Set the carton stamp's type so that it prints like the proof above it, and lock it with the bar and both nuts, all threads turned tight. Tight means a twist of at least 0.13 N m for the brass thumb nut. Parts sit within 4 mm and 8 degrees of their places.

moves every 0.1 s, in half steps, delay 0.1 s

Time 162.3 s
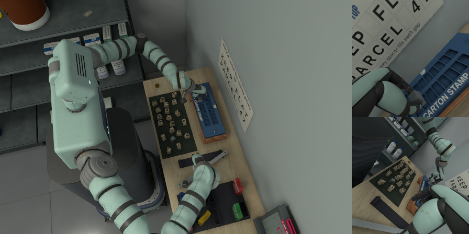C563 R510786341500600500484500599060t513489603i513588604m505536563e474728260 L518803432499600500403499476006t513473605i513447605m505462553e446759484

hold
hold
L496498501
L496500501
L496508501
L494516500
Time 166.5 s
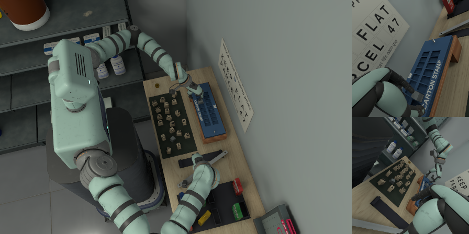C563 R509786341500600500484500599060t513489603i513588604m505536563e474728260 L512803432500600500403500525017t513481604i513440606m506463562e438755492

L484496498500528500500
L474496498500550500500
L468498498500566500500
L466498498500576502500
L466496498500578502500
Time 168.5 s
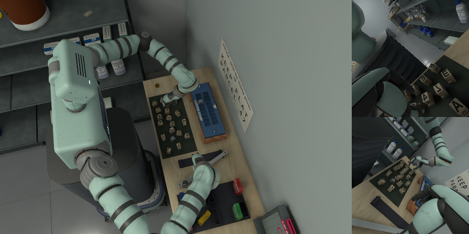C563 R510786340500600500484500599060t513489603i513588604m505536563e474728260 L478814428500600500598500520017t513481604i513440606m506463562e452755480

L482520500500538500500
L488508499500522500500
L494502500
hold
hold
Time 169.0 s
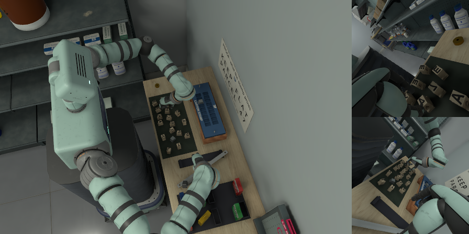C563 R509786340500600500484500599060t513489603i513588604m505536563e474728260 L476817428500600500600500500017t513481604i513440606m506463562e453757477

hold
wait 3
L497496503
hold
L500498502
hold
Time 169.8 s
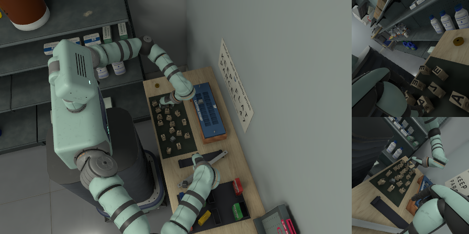C563 R509786340500600500484500599060t513489603i513588604m505536563e474728260 L476817428500600500600500501017t513481604i513440606m506463562e453757478

hold
L496502499500502500500
L496508499
L496516499500502500500
L496522499
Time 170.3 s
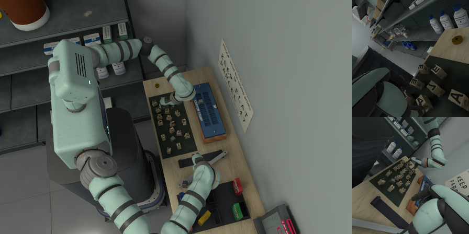C563 R509786340500600500484500599060t513489603i513588604m505536563e474728260 L475819428500600500600500499017t513481604i513440606m506463562e453758477

L496524501
L496522501t500496500i500506499
L498516501t500495500i500507499
L498508501i500507500
Lt500496500i500505500
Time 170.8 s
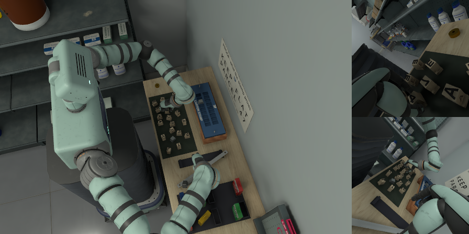C563 R509786340500600500484500599060t513489603i513588604m505536563e474728260 L475825428499600500600500499011t513478604i513445605m506463562e452762475

Lt499496500i500505500
Lt500498500i500501500
Lt500497499i501505499m500500499
Lt501493498i502509497m500500498
Lt501490497i502512496m500500497
L498496500
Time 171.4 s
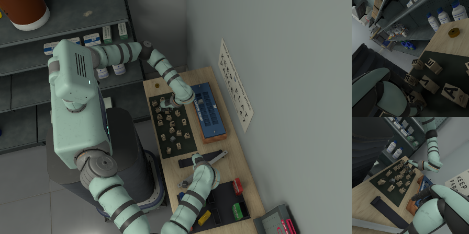C563 R509786340500600500484500599060t513489603i513588604m505536563e474728260 L475825428500600500600500499008t513476604i513448606m506463562e451762475

L498488500t501489497i501511497m500500497
L498476501
L498458501m500500497
L500442502500494500500
L507430504500482500500
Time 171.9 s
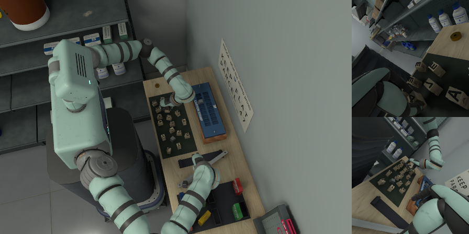C563 R509786340500600500484500599060t513489603i513588604m505536563e474728260 L475818428500600500600500500007t513476604i513449606m506463557e453756478

L514428503500466500500t501489497i502511496m500500497
L521438505500448500500
L527452509500434500500
L529470509500426500500m500499498
L531484510500424500500
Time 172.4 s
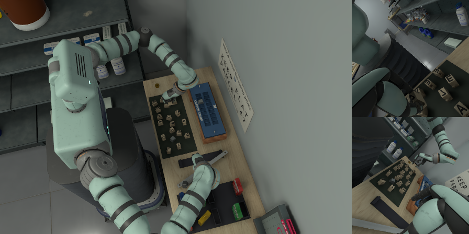C563 R510786340500600500484500599060t513489603i513588604m505536563e474728260 L481803429500600501590499544007t513476604i513449605m506463554e450747485

L532494510498422500500
L531498510498422500500
L531498510500422500500
L531498510500422500500
L531498510500422498500
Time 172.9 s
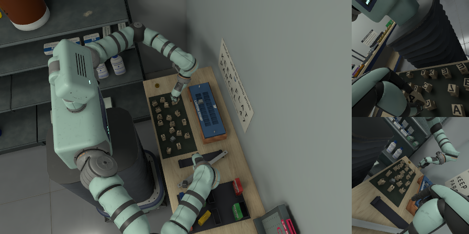C563 R509786341500600500484500599060t513489603i513588604m505536563e474728260 L490802432499600501536500593008t513476604i513449605m506462553e441749493

L531498508500422498500
L531498508500422498500
L531498508499422498500
L531498508499422498500
L531498508500422498500
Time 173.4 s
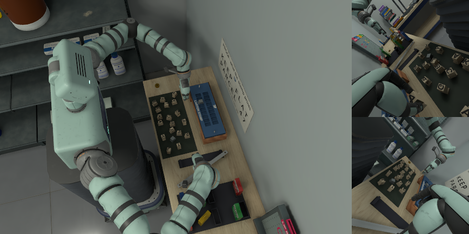C563 R509786341500600500484500599060t513489603i513588604m505536563e474728260 L500802434499600500463500593008t513476604i513449605m506462553e434747498

L531498508500422498500e498498501
L529498507500422498500e503508497
L530498505500420498500e511514490
L532498506500420498500e519520482
L533496508502422499500e527524474
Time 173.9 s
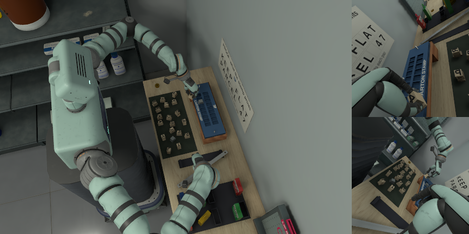C563 R509786341500600500484500599060t513489603i513588604m505536563e474728260 L509802436499600500410500543008t513476604i513449605m506462553e436748496

L531496508502424499500
L527498507502432499500
L521498505502444499500
L514498503502462499500
L508498502502478499500
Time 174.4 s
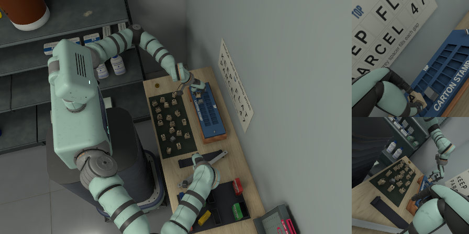C563 R510786341500600500484500599060t513489603i513588604m505536563e474728260 L517802438500600499402500482008t513476604i513449605m506462553e443753489

hold
hold
L496502499500500500500
L496508499500498500500
L496518499
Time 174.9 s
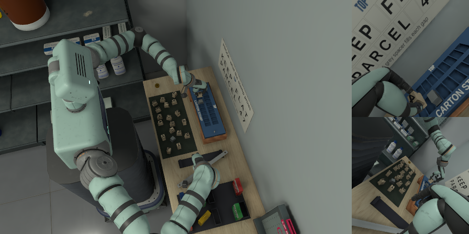C563 R509786341500600500484500599060t513489603i513588604m505536563e474728260 L518803438500600500403500476008t513476604i513449605m506462553e444754488

L496526499500498500500t502489497
L496524501
L498516501
L498510500
L498508500
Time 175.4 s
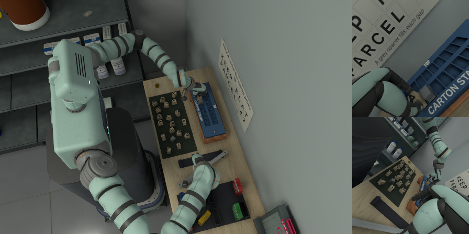C563 R509786341500600500484500599060t513489603i513588604m505536563e474728260 L517809438500600500403500475008t514476604i513449605m506462553e443758487

L498504501
L498502501t501492498i501508498
Lt500497499i500503499
Lt500501500i500499500
Lt500502500i500499500
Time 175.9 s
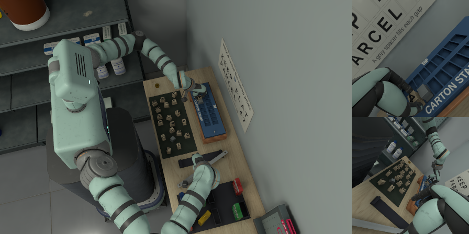C563 R510786341500600500484500599060t513489603i513588604m505536563e474728260 L517810438500600500403500475008t513476604i513448606m506462553e443758487

Lt500502500i500498500
Lt500502500i500498500
Lt500505500i500493500m500500501
Lt500504500m500499503
Lt500502500m500502506
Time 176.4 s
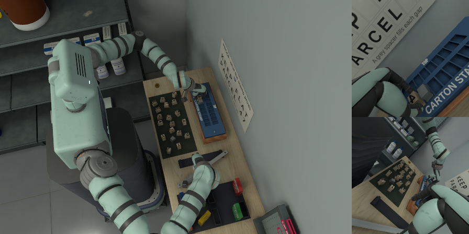C563 R509786340500600500484500599060t513489603i513588604m505536563e474728260 L517810438500600500403500475015t513480604i513443606m506462553e443758487

Lm500502506
Lm500501506
hold
hold
L498490501
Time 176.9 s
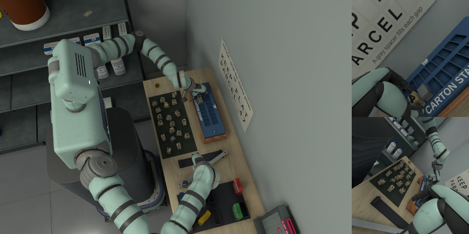C563 R509786341500600500484500599060t513489603i513588604m505536563e474728260 L517810438500600500403500475017t513481604i513440606m506463561e443758487

L498482501
L498472500m499500501
L496466499
L493472494500506500500
L489482485500514500500
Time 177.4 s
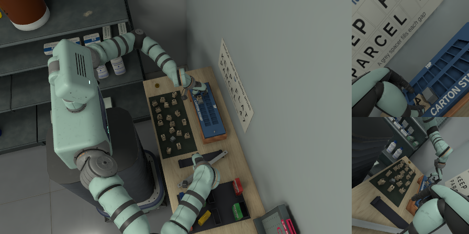C563 R509786341500600500484500599060t513489603i513588604m505536563e474728260 L517804438500600500403500475017t513481604i513440606m505463562e444755488

L479488468500528500500
L467494452500544500500
L457498434500560500500e496494507
L450498421500572500500
L447496417500578502500
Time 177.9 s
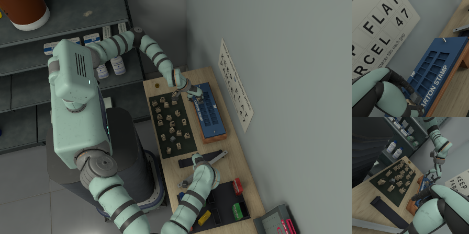C563 R509786341500600500484500599060t513489603i513588604m505536563e474728260 L509803425500600501401500515017t513481604i513440606m505463562e443754489

L445498414498578501500
L446498412498578501500
L446500412498580501500
L445510414500578502500
L445520414500578500500
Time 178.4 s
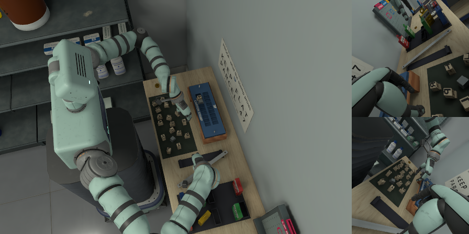C563 R509786341500600500484500599060t513489603i513588604m505536563e474728260 L495804401500600501437500578017t513481604i513440606m505463562e449753484

L444534412498580501500
L445544414498578501500
L453542424498568500500
L460536438500556500500
L469522457500540500500
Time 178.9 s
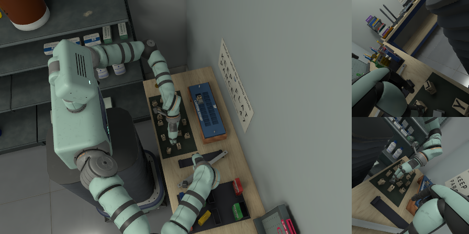C563 R510786340500600500484500599060t513489603i513588604m505536563e474728260 L482814379500600500501500600017t513481604i513440606m505463562e459759467

L482510475498524500500
L490502489498510500500
L494498499500504500500
hold
hold
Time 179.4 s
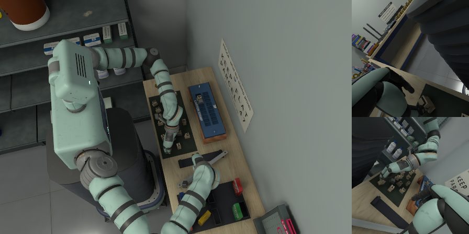C563 R509786340500600500484500599060t513489603i513588604m505536563e474728260 L478817374500600500518500598017t513481604i513440606m505463562e460760463

L500502502500498500500
L500506502
L498514501500498500500
L498522501500498500500
L498524501
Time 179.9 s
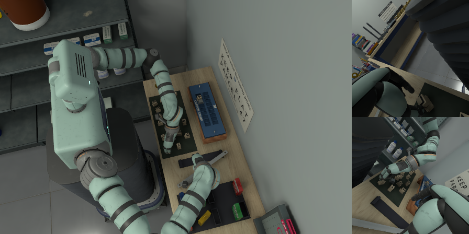C563 R509786340500600500484500599060t513489603i513588604m505536563e474728260 L478820374500600500516500599017t513481604i513440606m505463562e459762463

L496522499t500498500i500505499
L498516500t500495500i500507499
L498508501
L498502501i500504500
Lt500496500i500504500
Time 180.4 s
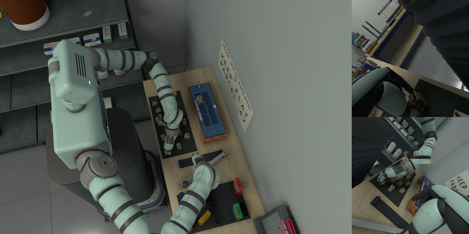C563 R510786340500600500484500599060t513489603i513588604m505536563e474728260 L478825374500600500516500599010t513477604i513446605m505463562e458765462

L498498501
Lt499500500i499500500
Lt500497499i501504499m500500499
Lt500492498i501508498m500500497
L498496501t501490497i502510497
L498488501
L500478502t501489497i501510497m500500497
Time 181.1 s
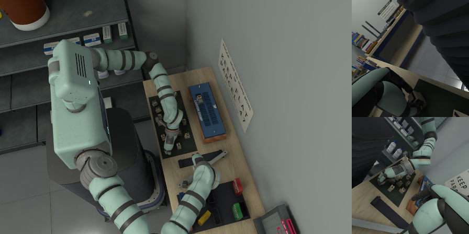C563 R510786340500600500484500599060t513489603i513588604m505536563e474728260 L478825374500600500516500599007t513475604i513448605m505463560e458765462

L499458504500498500500
L502440509500492500500
L515428522500480500500m500500497
L530422538500466500500
L543434558500448500500
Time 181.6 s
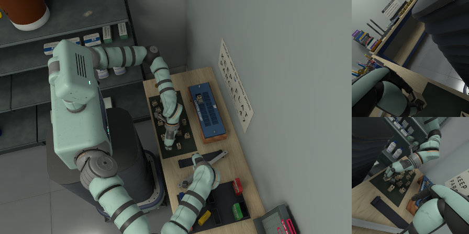C563 R510786340500600500484500599060t513489603i513588604m505536563e474728260 L481810377500600501505499600007t513475604i513448605m505463556e460754469

L556452574500432500500m500500498
L564472584500424500500e465484557
L567486587500422500500
L565496586500420500500m500499498
L565500586500420498500
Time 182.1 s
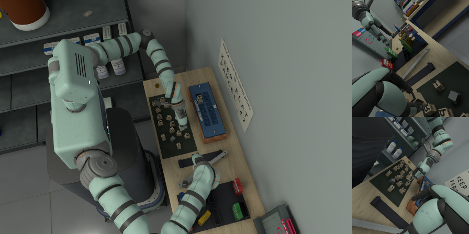C563 R509786341500600500484500599060t513489603i513588604m505536563e474728260 L496801396499600500448499586007t513475604i513448605m505463554e453749481

L567498587500420498500
L567498587500420498500
L569498587502420499500
L567500585502420500500
L559500577502428499500
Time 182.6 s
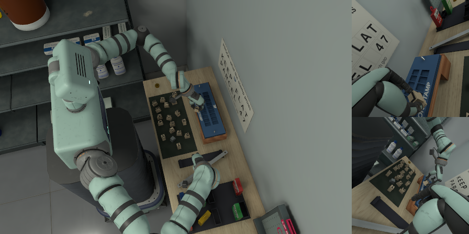C563 R509786341500600500484500599060t513489603i513588604m505536563e474728260 L517801422499600500402500519007t513475604i513448605m505462552e449750485

L549500566502438499500
L536498546500456498500
L520498528500474498500
L507498512502488500500
hold
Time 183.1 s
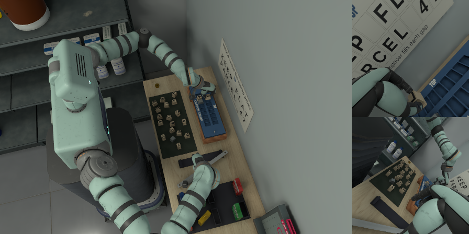C563 R510786340500600500484500599060t513489603i513588604m505536563e474728260 L528802435500600500403500477007t513475604i513448605m505462552e452750482

hold
hold
hold
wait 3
L496504499
L496510499
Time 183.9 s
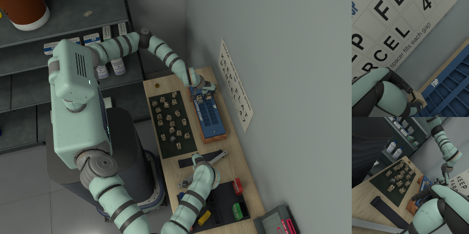C563 R509786340500600500484500599060t513489603i513588604m505536563e474728260 L528802435500600500403500476007t513475604i513448605m505462552e452751482

L496518499
L498526501
L498524501
L498518501
L498512500
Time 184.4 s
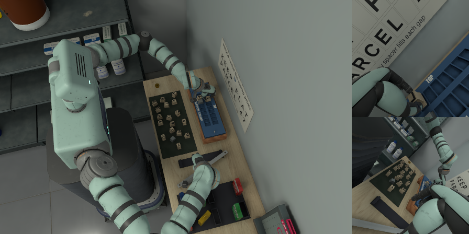C563 R510786340500600500484500599060t513489603i513588604m505536563e474728260 L528808435500600500403500476007t513475604i513448605m505462552e451754481

L498506500
L498502501
L498502501t500492498i501508497
Lt500497499i500503499
Lt500501500i500499500
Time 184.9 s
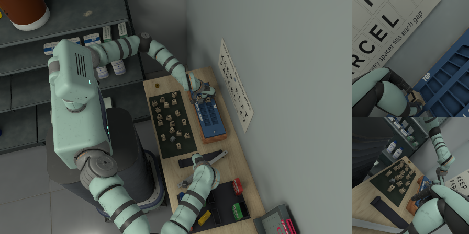C563 R509786340500600500484500599060t513489603i513588604m505536563e474728260 L528810435500600500403500476007t513475604i513448605m505462552e451755481

Lt500501500i500499500
Lt500502500i500498500
L500496502t500502500i500498500
Lt500503500i500497500
Li500497500m500500501
Lt500501500i500497500m500503503
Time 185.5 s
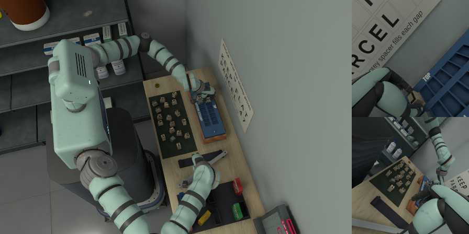C563 R510786340500600500484500599060t513489603i513588604m505536563e474728260 L528810435500600500403500476013t513478604i513444605m505462552e451755481

L496490499m500502506
L496480499m500501507
L496470501m500499506
L492464500t500502500i500498500
L473470493500506500500m500500502
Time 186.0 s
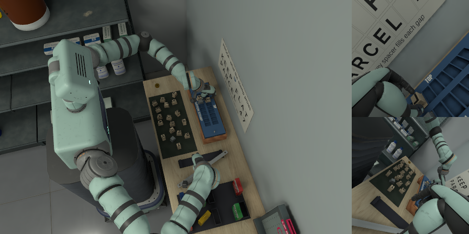C563 R509786340500600500484500599060t513489603i513588604m505536563e474728260 L527806435500600500403500476014t513479604i513442605m505464560e451753482

L454482486500510500500i500499500m500500502
L431492479500516500500e477494527
L412498472500522500500e469496532
L401506469500524500500
L397518468500524502500
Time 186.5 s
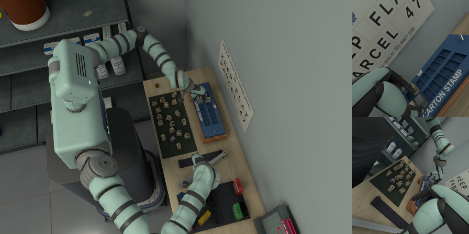C563 R509786340500600500484500599060t513489603i513588604m505536563e474728260 L511803429501600501400501490016t513481604i513440605m505464562e444752489

L395534466500526502500
L397546466500526502500
L406546470500522502500
L420540474500518502500e470528505
L443526482498514500500e481516503
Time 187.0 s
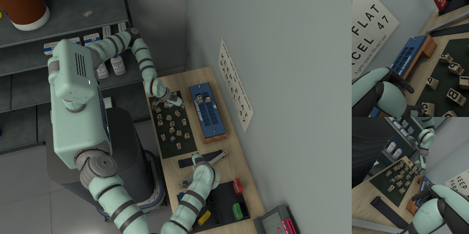C563 R509786341500600500484500599060t513489603i513588604m505536563e474728260 L484814420500600501401500512016t513481604i513440605m505464562e433761493

L466512489498508500500e487510503
L483504494500504502500
L494498499
hold
hold
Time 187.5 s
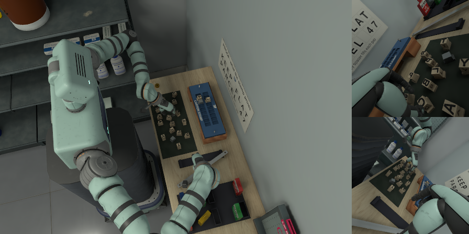C563 R510786341500600500484500599060t513489603i513588604m505536563e474728260 L478817418500600500402500518016t513481604i513440605m505464562e432762493

hold
hold
L500498502
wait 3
L500500500
L500506500
L498514500
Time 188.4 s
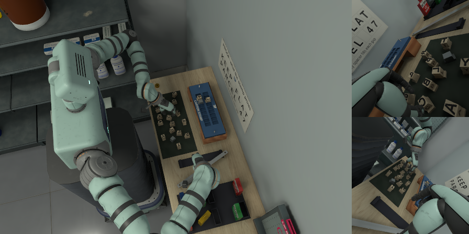C563 R509786341500600500484500599060t513489603i513588604m505536563e474728260 L478817418500600500402500518016t513481604i513440605m505464562e431763493

L496522499
L496524501
L498524501t500497500i500503500
L498518500t500495500i500505500
L498510501
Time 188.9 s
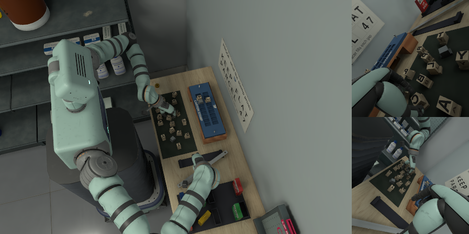C563 R509786341500600500484500599060t513489603i513588604m505536563e474728260 L478824418500600500402500518015t513480604i513441605m505464562e430766492

Lt500496500i500505500
L500498500t500497500i500505500
Lt500497500i500505500
Lt500501500i500502500
Lt500497499i500504498
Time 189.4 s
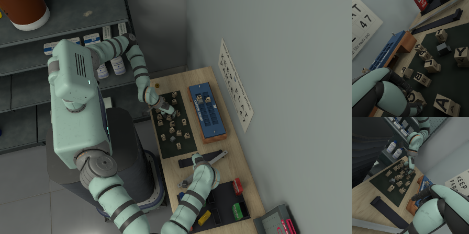C563 R509786341500600500484500599060t513489603i513588604m505536563e474728260 L478825418500600500402500518008t513476604i513447606m505464562e430766492

Lt501492498i501508497m500500498
L498496501t501489497i501510497m500500497
L498490501t501489497
L498480500m500500497
L498466500i502510497m500500497
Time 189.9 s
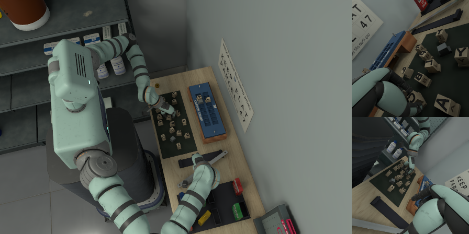C563 R509786341500600500484500599060t513489603i513588604m505536563e474728260 L478824418500600500402500518007t513475604i513448605m505463560e430766492

L502452500
L515438500500496500500m500500497e526466504
L531430500500492500500e538460497
L552434499500486500500e547466487
L570444499500480500500m500500498e551472476
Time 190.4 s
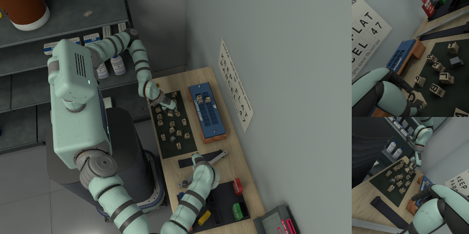C563 R509786341500600500484500599060t513489603i513588604m505536563e474728260 L483809418500600500401500514007t513475604i514448605m505463556e438757492

L585460499500476498500e554480466
L593474499500474498500
L596486497500472500500m500499498
L593494499500472498500
L582498500500476498500
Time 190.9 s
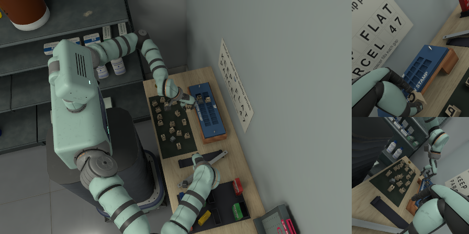C563 R510786340500600500484500599060t513489603i513588604m505536563e474728260 L508801417499600500401499490007t513475604i514448605m505463553e452754480

L568498500500482498500
L545498501500486498500
L525498500500492498500
L510498500
hold
